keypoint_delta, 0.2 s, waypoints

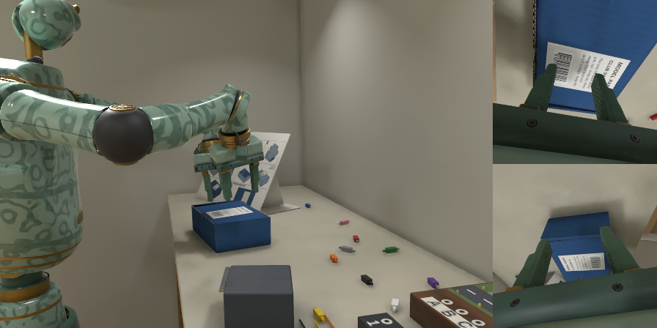R -19 195 973, 6 95 31, -92 18 -36, 60. L -82 245 1164, 11 98 -17, 93 -5 37, 44. Base. Camera 1165, 0 14 99, 100 3 0

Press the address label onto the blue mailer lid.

R500500501500501500500501500 L478483551506499501498501498 B500500500
